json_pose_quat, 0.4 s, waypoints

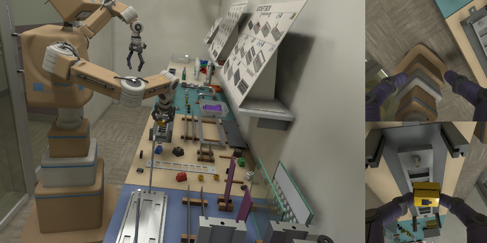R 469 -112 91, 6 53 -84, -93 33 15, 28, tips 0 -22 146, 0 23 146. L 346 237 282, 0 0 -100, 70 -71 0, 50, tips 0 34 146, 0 -33 147. Base. Camera 234 -1282 627, 26 88 -40, 96 -23 12
{"right": {"position": [0.469, -0.112, 0.091], "rotation": [0.180, -0.536, 0.797, 0.214], "gripper": 0.028, "thumb": [0.000, -0.022, 0.146], "index": [0.000, 0.023, 0.146]}, "left": {"position": [0.346, 0.237, 0.282], "rotation": [0.001, 0.925, 0.381, 0.000], "gripper": 0.050, "thumb": [0.000, 0.034, 0.146], "index": [0.000, -0.033, 0.147]}, "base": [0.000, 0.000, 0.000]}

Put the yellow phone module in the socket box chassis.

{"right": {"position": [0.483, -0.074, 0.066], "rotation": [0.133, -0.596, 0.784, 0.115], "gripper": 0.013, "thumb": [0.000, -0.005, 0.140], "index": [0.000, -0.001, 0.137]}, "left": {"position": [0.345, 0.237, 0.282], "rotation": [0.001, 0.928, 0.373, 0.001], "index": [0.000, -0.034, 0.147]}}
